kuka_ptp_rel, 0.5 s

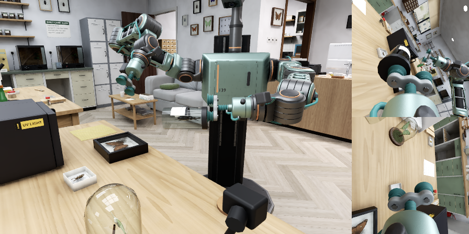R joints 134 55 64 108 70 20 70, 623 -391 284, 75 -19 -63, 56 -30 77, 40. L joints 88 -6 93 23 14 -64 123, 713 -145 245, -7 -100 -4, -66 2 75, 0. Torso joints 541. Camera 1288 -159 384, -95 -11 -27, -12 99 -1

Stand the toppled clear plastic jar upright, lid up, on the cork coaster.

R: PTP_REL {A1 -0.06, A2 0.09, A3 -0.03, A4 -0.09, A5 -0.12, A6 -0.01, A7 -0.16}
L: PTP_REL {A1 6.95, A2 1.96, A3 -15.86, A4 -0.20, A5 -0.16, A6 -9.20, A7 -4.89}
